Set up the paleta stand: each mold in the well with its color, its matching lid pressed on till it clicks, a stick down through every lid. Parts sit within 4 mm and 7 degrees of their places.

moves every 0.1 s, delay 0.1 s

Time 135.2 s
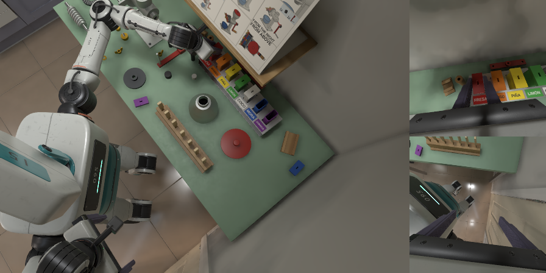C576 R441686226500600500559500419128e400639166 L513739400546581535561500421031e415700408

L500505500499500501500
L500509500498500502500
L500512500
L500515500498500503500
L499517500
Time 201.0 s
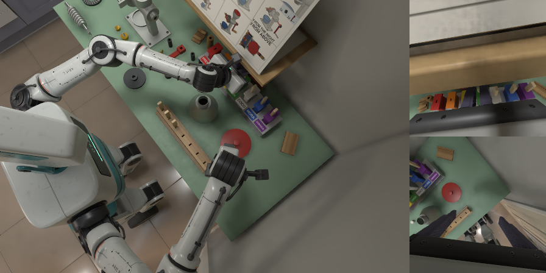C576 R511703267500600500476500403128e474647203 L541717367561564547561500421009e429675359

hold
L500504500
hold
L500503500
L500499500
L500495500
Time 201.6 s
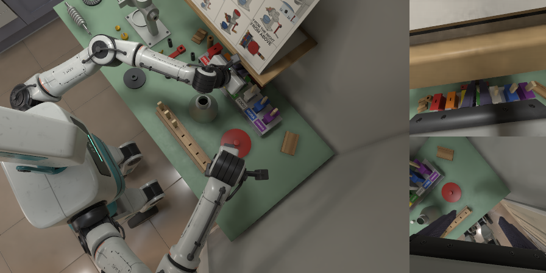C576 R511703267500600500476500403128e474647203 L541717367561564547561500421009e429676359

L500494500
hold
hold
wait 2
L500502501
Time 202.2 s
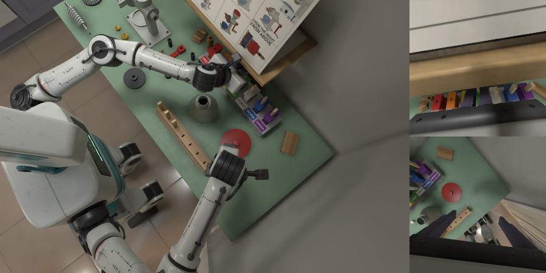C576 R511703268500600500476500403128e474647203 L541716367561564547561500421009e429675359

L500505501
L500508501
L500506500
hold
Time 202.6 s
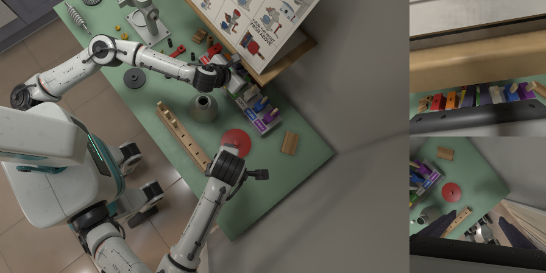C576 R511703268500600500476500403128e474647203 L541718367561564547561500421009e429676359

hold
L500510500
L500520500
L500525500
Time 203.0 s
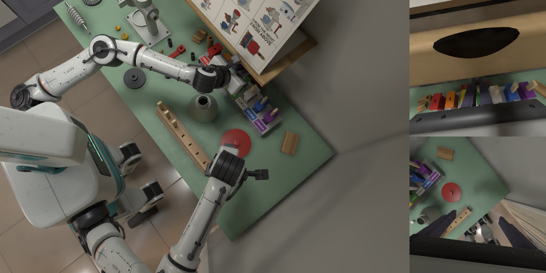C576 R511703267500600500476500403128e474647203 L541720367561564547561500421009e429677360

L500524500e501507502
L500520501
L500516499500500500515
L499509500
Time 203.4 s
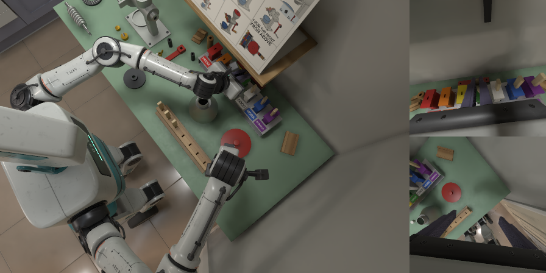C576 R511703267500600500476500403128e474647203 L541730367561564547561500421009e430680361

hold
hold
hold
hold
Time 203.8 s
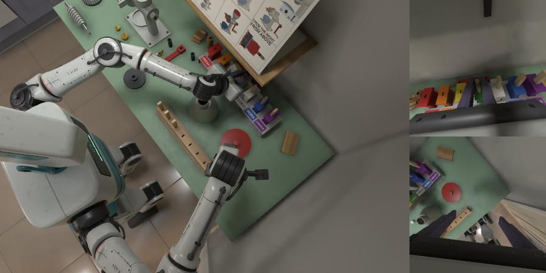C576 R511703268500600500476500403128e474647203 L541732367561564547561500421024e430682361

L500498500
L500487500
L500476500
L499474499
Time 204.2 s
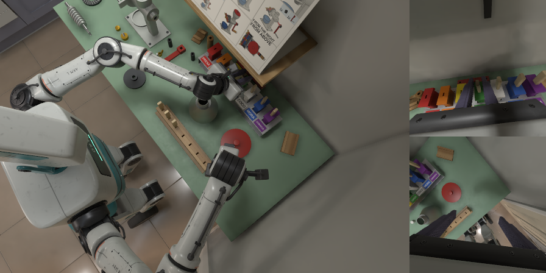C576 R511703268500600500476500403128e474647203 L541730367561564547561500421024e430681361

L497478497
L486485491501500499500e490483507
L474493483502500498500e485479513
L464499478502500497500
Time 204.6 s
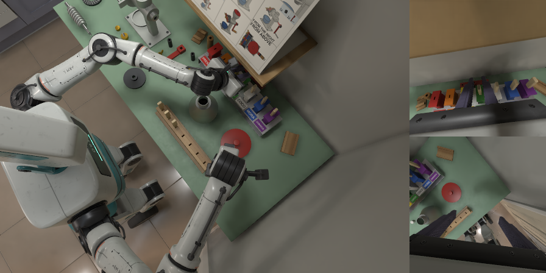C576 R511703267500600500476500403128e474647203 L538720365561564547561500421024e428675362

L460502475502500497506
L458504474502500497500
L458505473502499497500e489485503
L458505473502499498500e492485498
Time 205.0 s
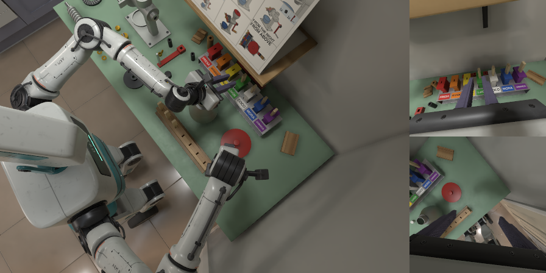C576 R511703268500600500476500403128e474647203 L519721353565558549561499421024e419666368

L458505473503499498500e495488496
L458505473502499498500e498490494
L458505473502499498500e500491491
L458505473502499497500e502491487
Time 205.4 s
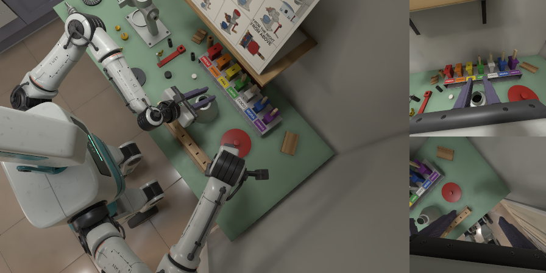C576 R511703268500600500476500403128e474647203 L501722342567553552561500421030e418661366

L459505473503500497500e504492483
L461505474503499498500e507495481
L464506477502499498500e508496479
L474507482e505492478
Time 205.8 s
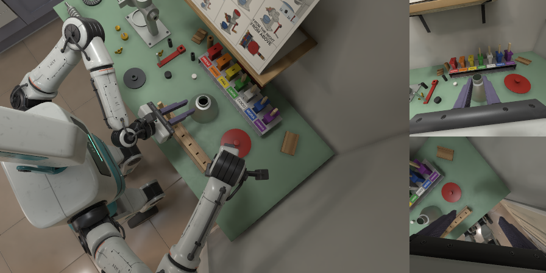C576 R511703267500600500476500403128e474647203 L483724331569548554562500421030e420658358

L484508489e501490480
L492506495500500500500e499493487
hold
hold
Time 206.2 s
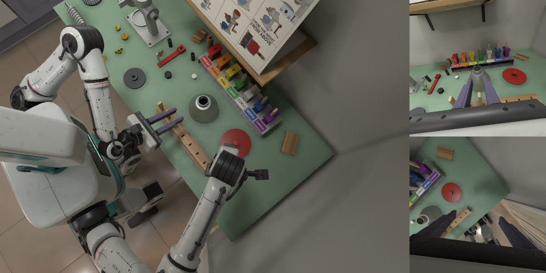C576 R511703267500600500476500403128e474647203 L477727327570547554562500421030e420655353

hold
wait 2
L501500499
hold
hold
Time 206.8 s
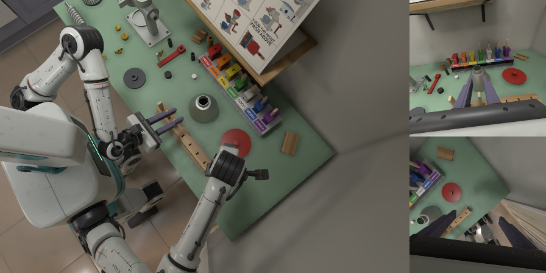C576 R511703268500600500476500403128e474647203 L477727326570547554562500421030e420655353

hold
L500510500
L501520499
L501526499500499500500
L501527499
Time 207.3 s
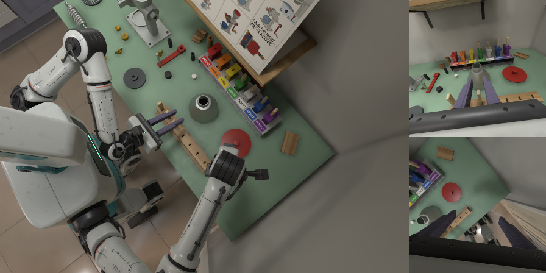C576 R511703268500600500476500403128e474647203 L477731326570547554562500421030e422658351

L500521500
L500514500
L500508499
L500504500
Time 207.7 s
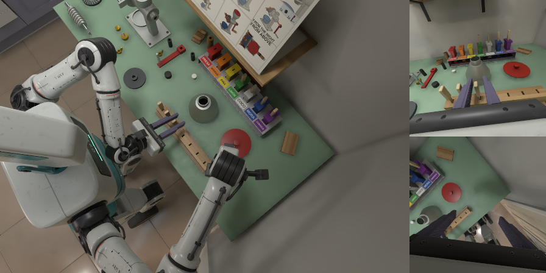C576 R511703268500600500476500403128e474647203 L477740326569547555562500422030e427663349

hold
hold
L499500500500500500477
hold
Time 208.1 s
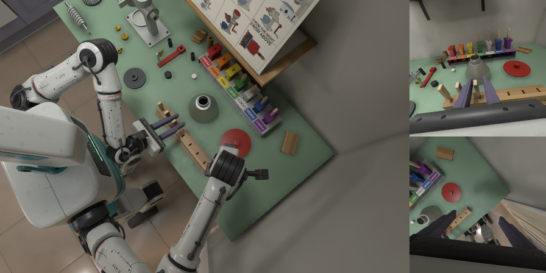C576 R511703268500600500476500403128e474647203 L477741326569547555562500422030e427664348

hold
hold
hold
hold
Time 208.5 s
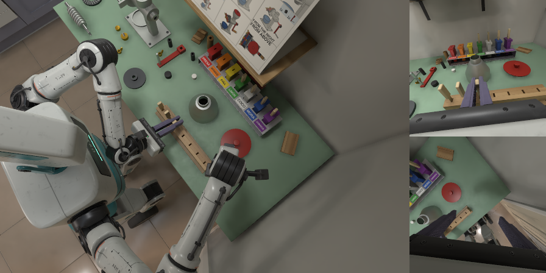C576 R511703268500600500476500403128e474647203 L477741326569547555562500422009e427664348

L500498500
L500486500500500500497e493489501
L501473500500500500497
L501468500500500500497
L502470502
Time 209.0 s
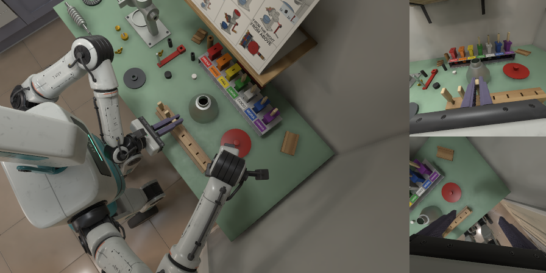C576 R511703267500600500476500403128e474647203 L477733326569547555562500422009e423658351

L504473505
L507476509501501500500
L512478516501502500500
L517478522500502499500e481491522
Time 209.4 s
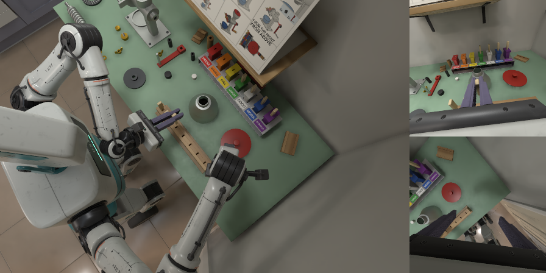C576 R511703267500600500476500403128e474647203 L479723328569547555562500421009e418654355

L524479528500502499500e480494525
L529479533500502499500e481498527
L533482535500502500500e485503525
L535484535500502500500e489505521
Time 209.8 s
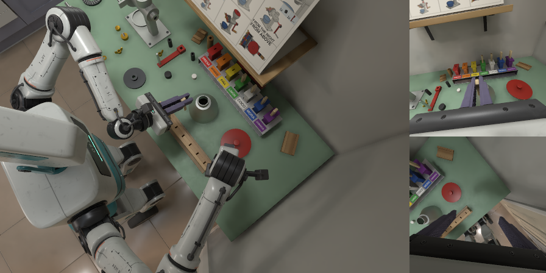C576 R511703267500600500476500403128e474647203 L489714340571547553560500420009e410652366

L537489535e494508517
L537494536e499511513
L538499536501501499500e503513510
L538502536e507515508
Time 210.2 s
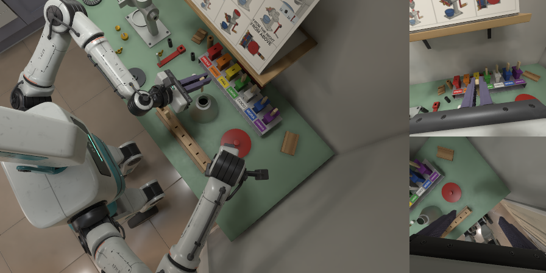C576 R511703267500600500476500403128e474647203 L507709358572547551558500419009e408657374

L538505535500499500500e511517504
L539507533e515518499
L538509528500498500500e518518495
L533510524e518518493
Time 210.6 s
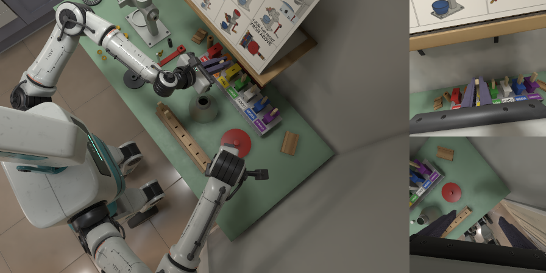C576 R511703268500600500476500403128e474647203 L522710371571547552559500419009e412663375

L524510516500499499500e514515494
L515509510500499499500e510510495
L507506504e505505497
Le502502499
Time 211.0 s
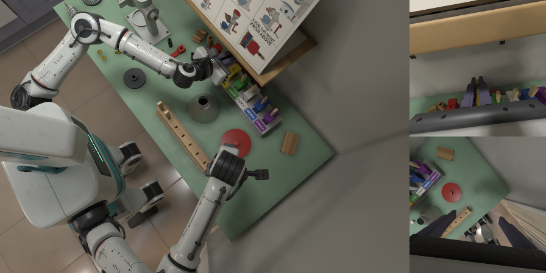C576 R511703268500600500476500403128e474647203 L533714380570547554561500421009e418669373

hold
hold
L500501499
L501503499
L501506499
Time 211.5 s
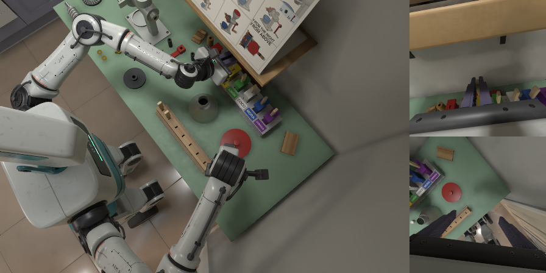C576 R511703268500600500476500403128e474647203 L534715380570546554561500421009e419669372

L500508500
L500506500
hold
L500504500499500501500
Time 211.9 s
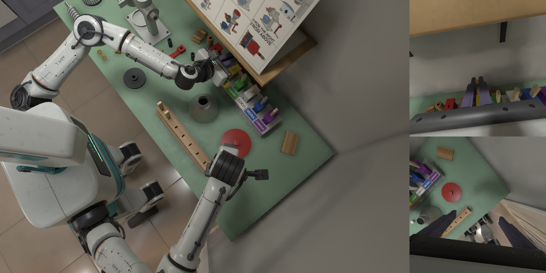C576 R511703267500600500476500403128e474647203 L534717379570546554561500421009e419670372

hold
hold
L500499500
L500495500
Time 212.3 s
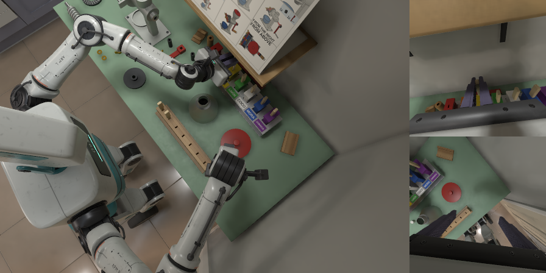C576 R511703267500600500476500403128e474647203 L534717379570546554561500421009e419670373

hold
L500497500
hold
L500500500
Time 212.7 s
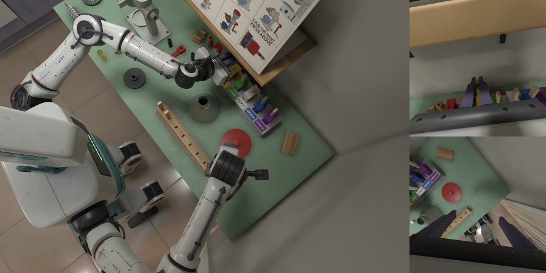C576 R511703267500600500476500403128e474647203 L534715380570547554561500421009e419670372

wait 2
L500501501
L500505501
L500508501
L500506500
hold
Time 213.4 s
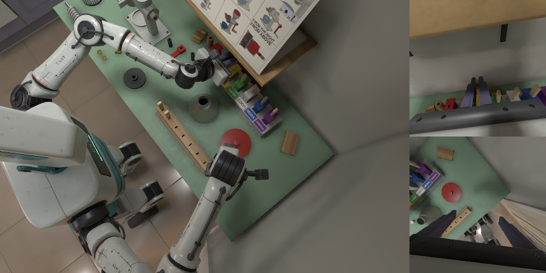C576 R511703268500600500476500403128e474647203 L534717380570547554561500421009e419671373

hold
L500510500
L500520500
L500525500e504509500
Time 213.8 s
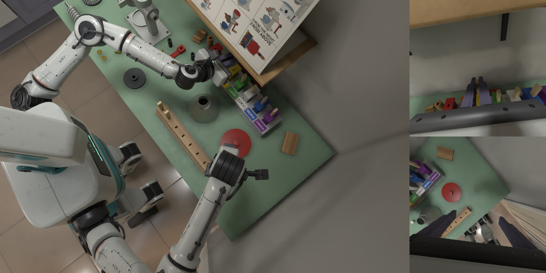C576 R511703267500600500476500403128e474647203 L534719380570547554561500421009e419672373

L500524500e504507499
L500521500e504509500
L500516500500500500515
L500509500
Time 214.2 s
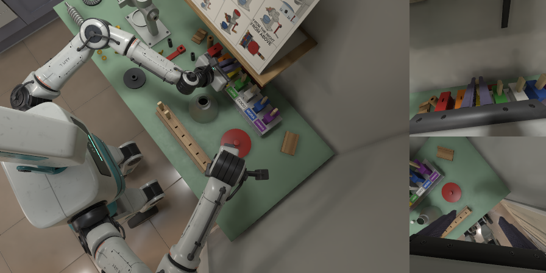C576 R511703267500600500476500403128e474647203 L534729380570547554561500421009e421676373

hold
hold
hold
hold
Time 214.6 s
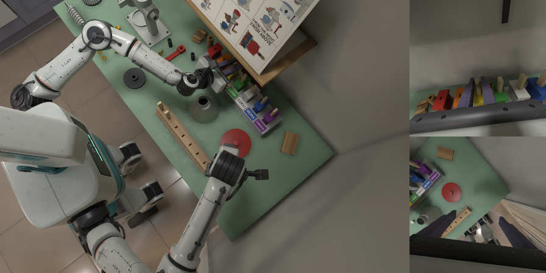C576 R511703267500600500476500403128e474647203 L534732380570547554561500421024e422677373

L500497501
L500486501
L499476500
L498474499
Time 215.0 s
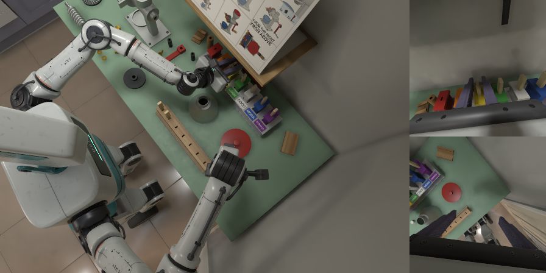C576 R511703268500600500476500403128e474647203 L534728380570547554561500421024e420675374

L496477497e495486498
L486485489500500501500e492484500
L474492481e489484504
L464498475499499501500e487484505
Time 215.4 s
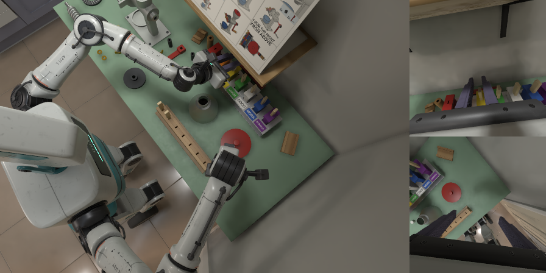C576 R511703268500600500476500403128e474647203 L531720378570547554561500421024e418670374

L460502472498499502506e487485504
L458504470e489487502
L458505471499499502500e491488500
L458505471499499502500e493488498
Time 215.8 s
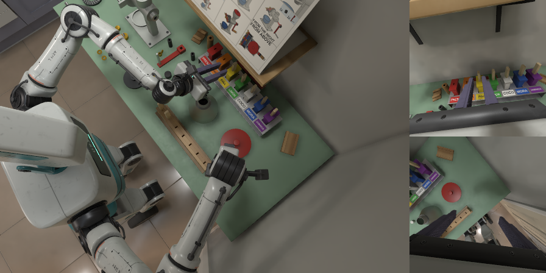C576 R511703267500600500476500403128e474647203 L514720366569549553561500421024e412663376

L458505471498499502500e494489497
L458506470498499502500e496490495
L458505470499499502500e498490492
L458505470499499502500e501491490
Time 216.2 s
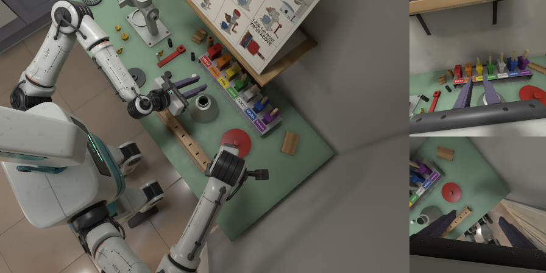C576 R511703268500600500476500403128e474647203 L495722353567552552562500421030e410659374

L459505470499499502500e503491488
L461506472499500502500e505492486
L464507475499500502500e506494486
L473507481e507497487
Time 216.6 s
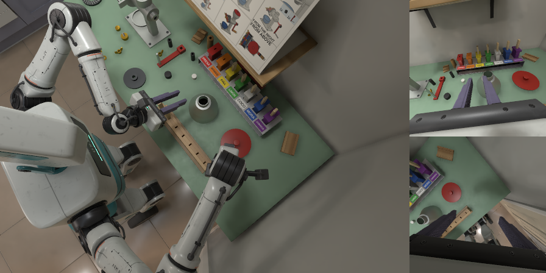C576 R511703267500600500476500403128e474647203 L476724339566554552562500421030e411654368

L484508487499499501500e507500490
L493505494
L498502498
hold
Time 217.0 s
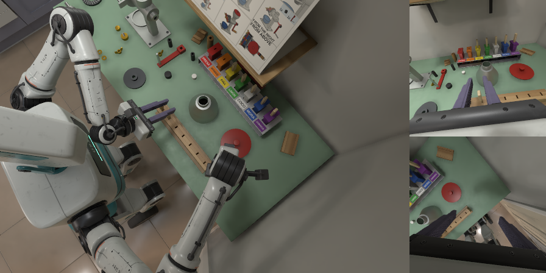C576 R511703267500600500476500403128e474647203 L469726335565555552562500422030e413654365

L500501500
L500502500
L500510500
L500519499
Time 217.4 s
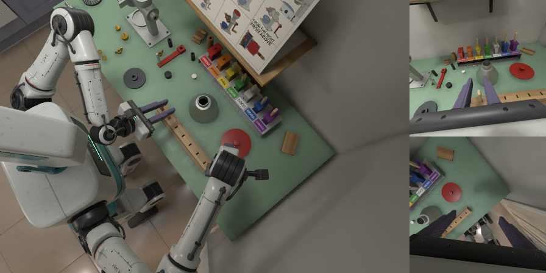C576 R511703267500600500476500403128e474647203 L469727335565556552562500422030e413654365

L501525499
L500527499
L500522500
L500515500
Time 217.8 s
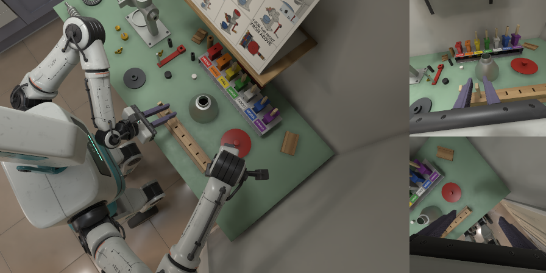C576 R511703267500600500476500403128e474647203 L469738334565556552562500422030e419660363

L500508500
L500503500e500498498
hold
hold
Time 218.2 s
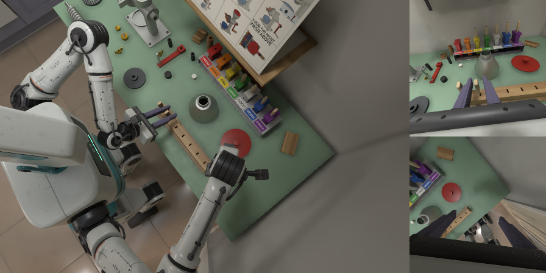C576 R511703268500600500476500403128e474647203 L469741335565555552562500422030e421662361

hold
L500500500500500500476
hold
hold
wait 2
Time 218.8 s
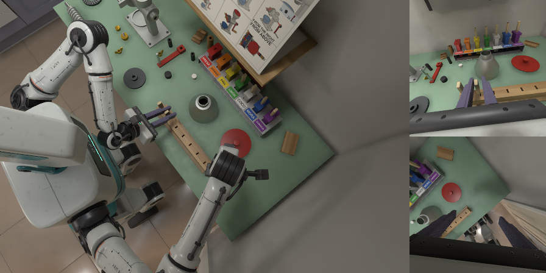C576 R511703268500600500476500403128e474647203 L469741335565556552562500422009e421661361

hold
L500493500
L500480500
L500472500
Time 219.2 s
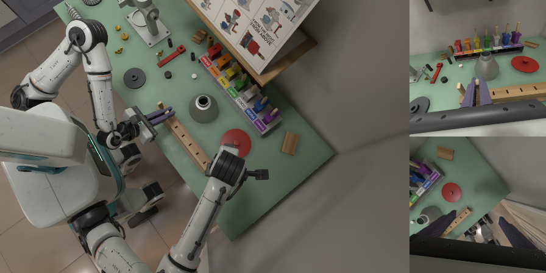C576 R511703267500600500476500403128e474647203 L469739335565556552562500422009e420661362

L500472500
L502476502
L506481506500500500500
L511485511
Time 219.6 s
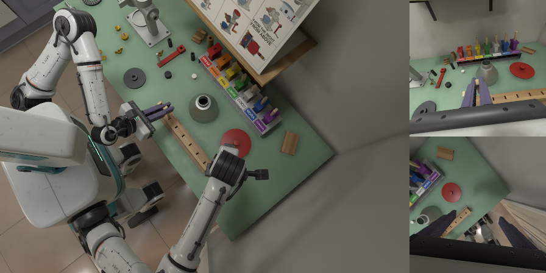C576 R511703267500600500476500403128e474647203 L470727336565556552562500422009e413655366

L516486516e486496513
L522487523500500500500e485498516
L529488530e485503521
L534489535499500501500e487507521
